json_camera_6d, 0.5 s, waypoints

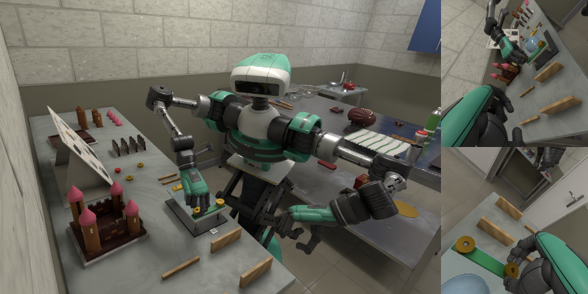R -74 203 837, -10 91 41, 56 39 -73, 22, tips 15 27 124, 24 63 125, 6 65 126, -10 43 56, -22 42 51. L 164 234 611, -41 89 19, 79 45 -41, 16, tips 17 -26 107, 17 -69 108, 6 -44 74, -10 -40 66, -21 -39 60. Base. Camera 658, 7 -89 -45
{"right": {"position": [-0.074, 0.203, 0.837], "rotation": [0.826, -0.158, 0.542, 0.556, 0.392, -0.733], "gripper": 0.022, "thumb": [0.015, 0.027, 0.124], "index": [0.024, 0.063, 0.125], "middle": [0.006, 0.065, 0.126], "ring": [-0.010, 0.043, 0.056], "little": [-0.022, 0.042, 0.051]}, "left": {"position": [0.164, 0.234, 0.611], "rotation": [0.455, 0.018, 0.890, 0.791, 0.452, -0.413], "gripper": 0.016, "thumb": [0.017, -0.026, 0.107], "index": [0.017, -0.069, 0.108], "middle": [0.006, -0.044, 0.074], "ring": [-0.010, -0.040, 0.066], "little": [-0.021, -0.039, 0.060]}, "base": [0.000, 0.000, 0.000]}

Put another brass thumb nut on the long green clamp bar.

{"right": {"position": [-0.075, 0.206, 0.838], "rotation": [0.918, -0.079, 0.388, 0.384, 0.419, -0.823], "gripper": 0.007, "thumb": [0.015, 0.044, 0.119], "index": [0.023, 0.056, 0.123], "middle": [0.006, 0.055, 0.123], "ring": [-0.010, 0.043, 0.055], "little": [-0.022, 0.042, 0.051]}, "left": {"position": [0.164, 0.235, 0.611], "rotation": [0.459, 0.025, 0.888, 0.793, 0.440, -0.422], "gripper": 0.016, "thumb": [0.017, -0.025, 0.107], "index": [0.017, -0.069, 0.108], "middle": [0.006, -0.044, 0.074], "ring": [-0.010, -0.040, 0.066], "little": [-0.021, -0.039, 0.059]}, "base": [0.000, 0.000, 0.000]}
